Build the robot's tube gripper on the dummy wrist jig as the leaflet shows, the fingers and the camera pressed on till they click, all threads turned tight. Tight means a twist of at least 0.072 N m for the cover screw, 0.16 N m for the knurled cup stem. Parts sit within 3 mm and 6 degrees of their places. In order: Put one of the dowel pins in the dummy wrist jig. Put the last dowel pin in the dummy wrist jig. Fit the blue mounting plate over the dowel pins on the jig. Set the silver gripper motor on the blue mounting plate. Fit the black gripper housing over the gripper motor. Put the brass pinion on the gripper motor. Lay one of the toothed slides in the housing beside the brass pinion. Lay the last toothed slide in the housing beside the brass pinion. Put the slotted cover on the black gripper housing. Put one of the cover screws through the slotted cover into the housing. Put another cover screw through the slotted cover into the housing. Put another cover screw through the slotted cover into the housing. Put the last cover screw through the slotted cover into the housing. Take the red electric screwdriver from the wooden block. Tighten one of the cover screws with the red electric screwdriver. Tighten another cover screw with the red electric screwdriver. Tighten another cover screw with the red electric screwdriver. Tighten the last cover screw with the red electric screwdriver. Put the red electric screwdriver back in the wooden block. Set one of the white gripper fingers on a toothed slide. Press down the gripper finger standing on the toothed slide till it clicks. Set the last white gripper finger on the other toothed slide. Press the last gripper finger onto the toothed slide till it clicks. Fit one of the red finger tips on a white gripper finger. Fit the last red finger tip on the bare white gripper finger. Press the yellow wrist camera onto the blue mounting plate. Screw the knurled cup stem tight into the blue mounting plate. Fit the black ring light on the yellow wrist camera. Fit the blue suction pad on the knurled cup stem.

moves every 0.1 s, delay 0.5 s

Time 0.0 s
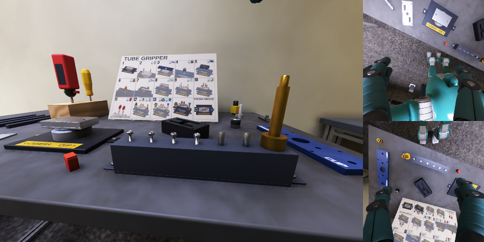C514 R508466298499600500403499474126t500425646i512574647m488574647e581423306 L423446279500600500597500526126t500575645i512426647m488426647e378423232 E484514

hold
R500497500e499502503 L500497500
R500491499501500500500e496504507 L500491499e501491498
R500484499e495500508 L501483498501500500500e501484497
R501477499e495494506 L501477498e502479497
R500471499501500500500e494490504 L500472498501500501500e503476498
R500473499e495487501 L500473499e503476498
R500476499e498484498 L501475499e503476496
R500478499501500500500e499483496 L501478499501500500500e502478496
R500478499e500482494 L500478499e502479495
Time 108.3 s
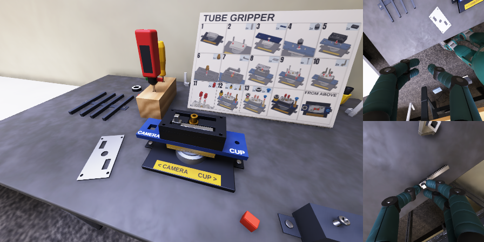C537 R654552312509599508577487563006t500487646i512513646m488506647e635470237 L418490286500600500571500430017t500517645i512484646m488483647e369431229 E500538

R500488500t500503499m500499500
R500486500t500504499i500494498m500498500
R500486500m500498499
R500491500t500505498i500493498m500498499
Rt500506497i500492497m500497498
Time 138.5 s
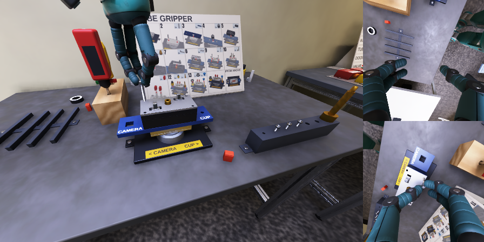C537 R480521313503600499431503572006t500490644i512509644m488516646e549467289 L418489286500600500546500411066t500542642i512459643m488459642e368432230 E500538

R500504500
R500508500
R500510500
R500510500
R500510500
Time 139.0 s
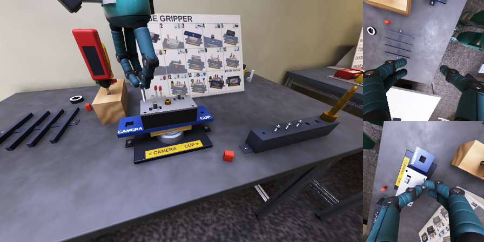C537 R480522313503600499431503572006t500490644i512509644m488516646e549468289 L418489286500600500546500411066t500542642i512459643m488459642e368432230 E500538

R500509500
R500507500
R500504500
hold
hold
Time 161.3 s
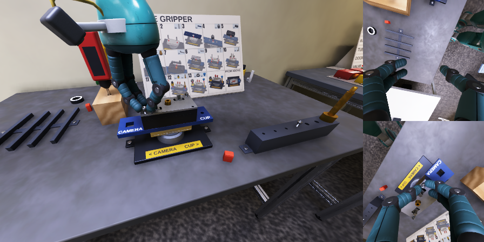C537 R483529302503600500414503551010t500488645i512511645m488518646e555472289 L418490286500600500546500411066t500542642i512459643m488459642e369432230 E500538

R519483502500506500500i500502501e519488502
R536486502500511500500
R550490503500514501500
R558494504500515501500
R561498503499515500500
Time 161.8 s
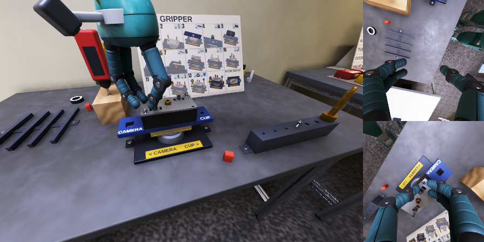C537 R483526302503600500414503552015t500483645i512515646m488516646e555471289 L418490286500600500546500411066t500542642i512459643m488459642e369432230 E500538

R561499503499515500500
R561500504500514500500
R562502504500514500500e553495473
R561504504500515500500
R560504503500515500500
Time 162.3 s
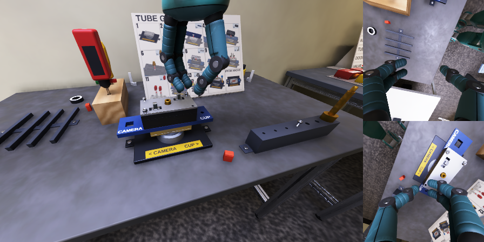C537 R507520303501600500428501570016t500483645i512516646m488516646e576468287 L418489286500600500546500411066t500542642i512459643m488459642e368432230 E500538

R559506503500514500500
R557507504500514500500
R549509503501514500500
R540511502501512500500
R525513502500507500500
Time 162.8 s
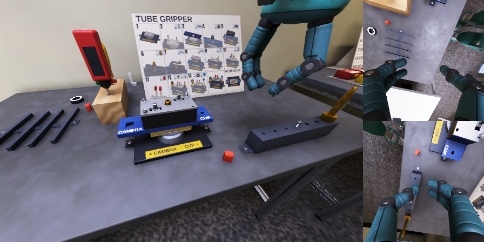C537 R541521305500600500451500587016t500483645i512516646m488516646e606467274 L418490286500600500546500411066t500542642i512459643m488459642e368432229 E500538

R513513501500503500500
R505508500
hold
R500500500
hold
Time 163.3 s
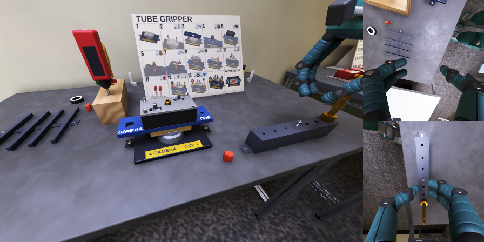C537 R568526307499600500474499596016t500483645i512516646m488516646e623465257 L418490286500600500546500411066t500542642i512459643m488459642e368432230 E500538

R500502500
R500509501500501500500
R499517501
R499523500e498507502
R500525500
R500522500
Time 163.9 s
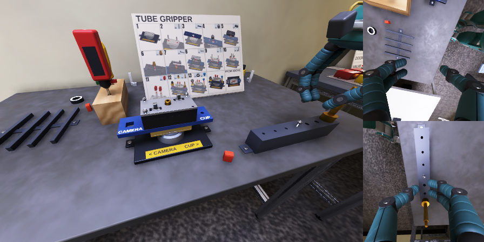C537 R570529307499600501475499597016t500483645i512516646m488516646e625466255 L418490286500600500546500411066t500542642i512459643m488459642e368432230 E500538

R500517500
R500508500
hold
hold
R500500500t500502500i500498500
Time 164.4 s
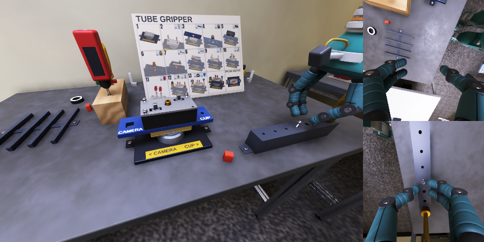C537 R570540307499600500476500597016t500483645i512516646m488516646e624470255 L418490286500600500546500411066t500542642i512459643m488459642e369432229 E500538

Rt500503500i500496499
Rt500503500
Rt500503499i500496498
Rt500504499i500496498
Ri500496498
Rt500503499i500497499
Rt500503499i500497499
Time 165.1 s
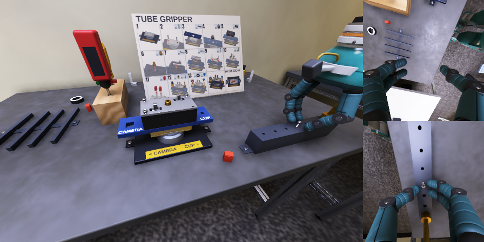C537 R570543307499600500476499597014t500484645i512515646m488516646e624472256 L418490286500600500546500411066t500542642i512459643m488459642e369432230 E500538

Rt500502500i500498500
Rt500502500i500498500
hold
Ri500497499
hold
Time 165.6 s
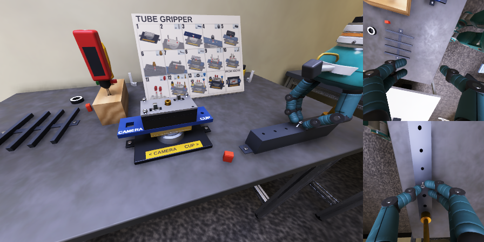C537 R570543307499600500476499597007t500489644i512510644m488516646e624472256 L418490286500600500546500411066t500542642i512459643m488459642e369432230 E500538

R500496500
R500491500
R500485500
R500481500
R500478500
R500479500
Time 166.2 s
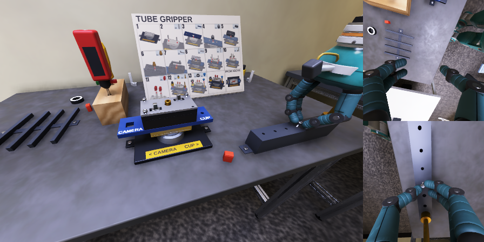C537 R570543307499600500476499597006t500489645i512509644m488516646e624472256 L418490286500600500546500411066t500542642i512459643m488459642e369432230 E500538

R500487500
R500496500
hold
hold
R495491500
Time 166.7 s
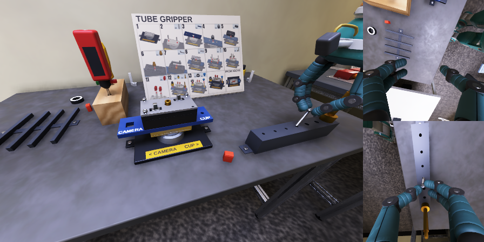C537 R570533307499600501476499597006t500489645i512509644m488516646e625468255 L418490286500600500546500411066t500542642i512459643m488459642e369432230 E500538

R488482500500500499500
R475479501499500499500
R462480501
R451481501499500499500
R443483500e463496536
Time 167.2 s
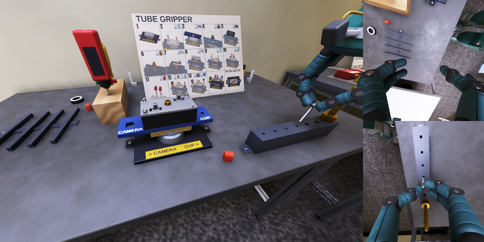C537 R570531307499600500476500597006t500489645i512509644m488516646e625467255 L418490286500600500546500411066t500542642i512459643m488459642e369432230 E500538

R439486500499500499500
R438488500
R438491501499501499500
R441496501
R448501500
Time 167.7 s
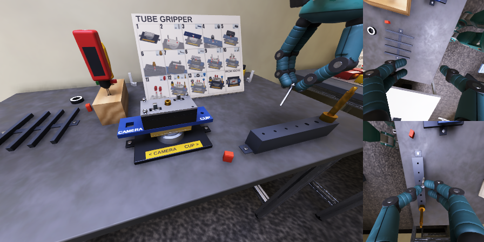C537 R550520307501600499476501597006t500489645i512509644m488516646e615465266 L418490286500600500546500411066t500542642i512459643m488459642e369432230 E500538

R458505500500500500500
R474510500
R489513500
R497509500
hold
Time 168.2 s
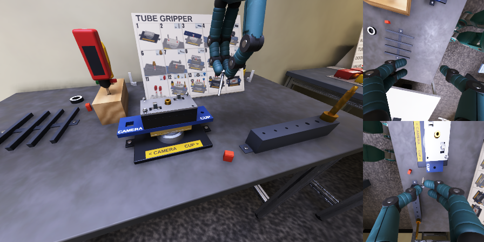C537 R517515308503600497477504597006t500489645i512509644m488516646e589464284 L418489286500600500546500411066t500542642i512459643m488459642e369432230 E500538

hold
hold
R501502499499500501500
R501504499
R501502500500500501500
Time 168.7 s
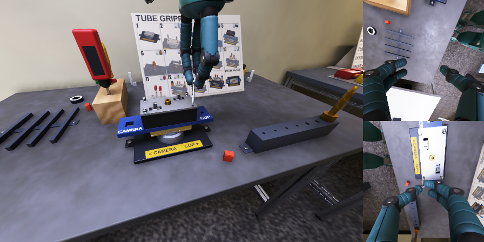C537 R507519308503600497477504597006t500489645i512509644m488516646e577467287 L418489286500600500546500411066t500542642i512459643m488459642e368432230 E500538

hold
R500500500
hold
hold
hold
R500501500501500500500
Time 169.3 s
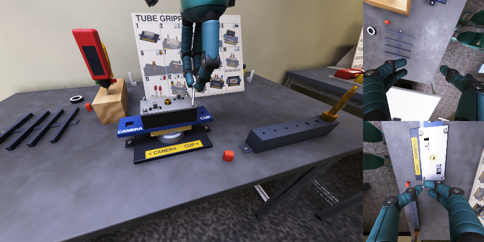C537 R507520307501600496477504597006t500489645i512509644m488516646e578468287 L418489286500600500546500411066t500542642i512459643m488459642e368432230 E500538

hold
R500502500
R500502500
R500502500
hold
hold
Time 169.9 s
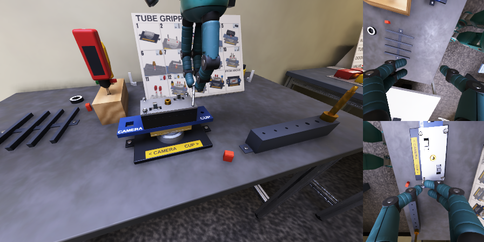C537 R507521307501600497477503597006t500489645i512509644m488516646e578468287 L418489286500600500546500411066t500542642i512459643m488459642e368432230 E500538

hold
R500502500
R500504500
R500506500
R500508500
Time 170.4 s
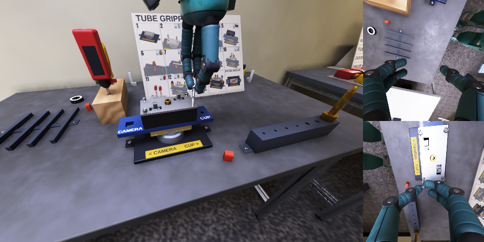C537 R507521307501600497477503597006t500489645i512509644m488516646e578468287 L418489286500600500546500411066t500542642i512459643m488459642e368432230 E500538

R500510500
R500510500
R500510500e500502499
R500509500
R500506500
R500504499
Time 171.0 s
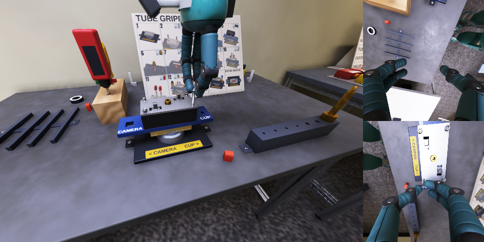C537 R507524307501600497477503597006t500489645i512509644m488516646e578470287 L418489286500600500546500411066t500542642i512459643m488459642e368432230 E500538

hold
R500501500
hold
R500500500
hold
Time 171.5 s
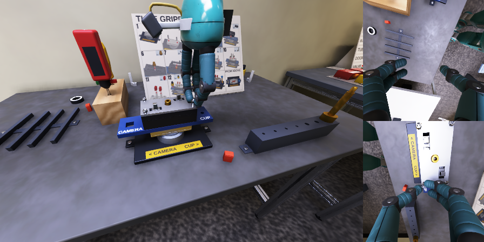C537 R507529307501600497477503597006t500489645i512509644m488516646e578472287 L418490286500600500546500411066t500542642i512459643m488459642e369432230 E500538

Lt500505502i500495502m500495502
Lt500516505i500488504m500488504
Lt500525505i500479505m500478505
Lt500525502i500472502m500472502
Lt500515500
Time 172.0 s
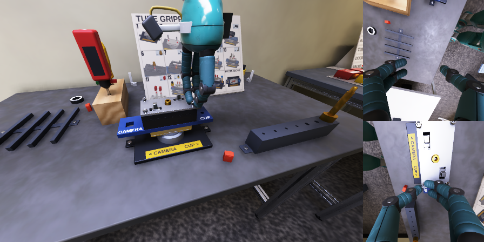C537 R507530307501600497477503597006t500489645i512509644m488516646e578472287 L418490286500600500546500411066t500542642i512459643m488459642e369432230 E500538

Lt500508499
Lt500505499
hold
Ri500498499 L501499501t500496500i500504500m500505500
Rt500501500i500499500 L503495505500495500500t500488500i500512500m500513500
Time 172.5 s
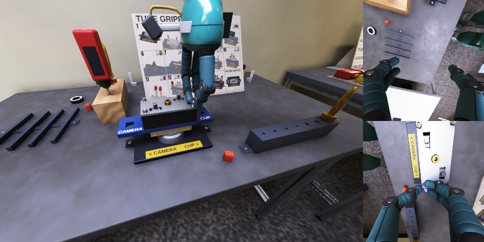C537 R507530307501600497477503597006t500489645i512509644m488516646e578472287 L418490286500600500546500411111t500566647i512438648m488437648e368432230 E500538

R500499500t500499500i500501500m500501500 L506490511500489500500i500512500m500512500
Rt500498500i500502500m500503500 L512489521500481500500t500491499i500511500m500511500
Rt500497500i500503500m500501500 L517491531500474500500t500493500i500511500m500512500e518484531
Rt500498500i500502500m500499500 L522494541500468500500t500494500i500511500m500512500e526482537
Rt500496500i500502501 L526495548500464500500t500494500i500511500m500512500
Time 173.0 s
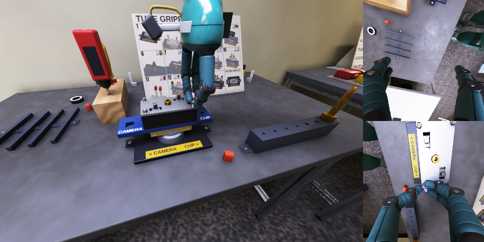C537 R507530307501600497477503597006t500489645i512509644m488516646e578472287 L418490286500600500546500411126t500574646i512427647m488427647e369432230 E500538

Ri500503501m500499500 L528498550500462500500t500494500i500511500m500512500
R500498500t500497500i500503501 L528500551501462501500t500493500i500510500m500505500
R500490500i500503501 L528503549501463500500t500492500i500504500m500505500
R502481500 L526505546501464500500t500491500i500504500e540498534
R508471498t500499501 L521508539501467500500t500498500i500501500m500501500e536500527
